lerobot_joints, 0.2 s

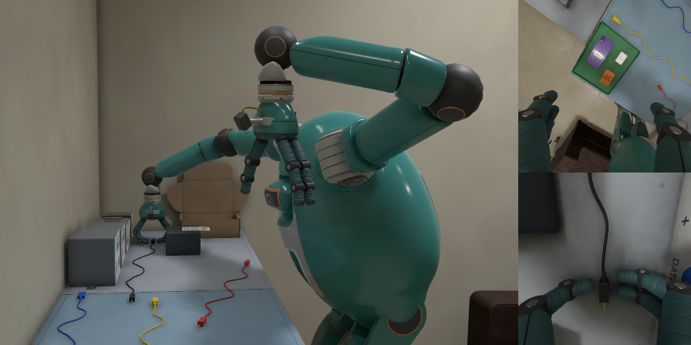R joints 76 83 -87 55 113 -63 -16, 480 -618 760, -1 0 -100, 100 0 -1, 28, tips 0 -23 129, 12 22 131, -12 22 131. L joints 97 135 -60 120 -59 100 -46, 265 472 1092, 0 0 -100, 50 -87 0, 126, tips 0 75 145, 12 -74 147, -12 -74 147. Torso joints 428. Base. Camera 450 1436 1224, -16 -98 -10, -99 16 1
{"right_j1.pos": 76.2, "right_j2.pos": 83.2, "right_j3.pos": -86.8, "right_j4.pos": 55.0, "right_j5.pos": 113.0, "right_j6.pos": -63.4, "right_j7.pos": -15.5, "right_grip.pos": 22, "right_thumb_x.pos": 0.0, "right_thumb_y.pos": -22.8, "right_thumb_z.pos": 129.1, "right_index_x.pos": 11.5, "right_index_y.pos": 22.0, "right_index_z.pos": 130.6, "right_middle_x.pos": -11.5, "right_middle_y.pos": 21.6, "right_middle_z.pos": 130.7, "left_j1.pos": 97.2, "left_j2.pos": 135.5, "left_j3.pos": -59.6, "left_j4.pos": 120.0, "left_j5.pos": -58.7, "left_j6.pos": 99.8, "left_j7.pos": -45.7, "left_grip.pos": 100, "left_thumb_x.pos": 0.0, "left_thumb_y.pos": 75.1, "left_thumb_z.pos": 145.5, "left_index_x.pos": 11.5, "left_index_y.pos": -74.0, "left_index_z.pos": 146.6, "left_middle_x.pos": -11.5, "left_middle_y.pos": -74.0, "left_middle_z.pos": 146.6, "t1.pos": 427.7, "forward.pos": 0.0, "left.pos": 0.0, "turn_left.pos": 0.0}

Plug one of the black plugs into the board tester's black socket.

{"right_j1.pos": 76.1, "right_j2.pos": 83.1, "right_j3.pos": -86.8, "right_j4.pos": 54.9, "right_j5.pos": 113.1, "right_j6.pos": -63.3, "right_j7.pos": -14.6, "right_grip.pos": 21, "right_thumb_x.pos": 0.0, "right_thumb_y.pos": -22.7, "right_thumb_z.pos": 129.2, "right_index_x.pos": 11.5, "right_index_y.pos": 21.3, "right_index_z.pos": 130.7, "right_middle_x.pos": -11.5, "right_middle_y.pos": 21.9, "right_middle_z.pos": 130.8, "left_j1.pos": 97.2, "left_j2.pos": 135.4, "left_j3.pos": -59.6, "left_j4.pos": 120.0, "left_j5.pos": -58.7, "left_j6.pos": 99.8, "left_j7.pos": -45.6, "left_grip.pos": 100, "left_thumb_x.pos": 0.0, "left_thumb_y.pos": 75.1, "left_thumb_z.pos": 145.4, "left_index_x.pos": 11.5, "left_index_y.pos": -74.0, "left_index_z.pos": 146.6, "left_middle_x.pos": -11.5, "left_middle_y.pos": -74.0, "left_middle_z.pos": 146.6, "t1.pos": 427.6, "forward.pos": 0.0, "left.pos": -0.2, "turn_left.pos": 0.0}
